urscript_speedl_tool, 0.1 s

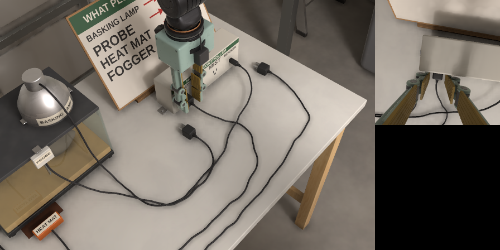R -43 886 777, 0 100 0, 69 0 72, 43. Camera 943, -4 79 61, 100 6 0

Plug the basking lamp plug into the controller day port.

speedl(in_tool([-0.099, -0.090, -0.087, 0.00, -0.01, 0.09]), a=5)
rq_move(183)
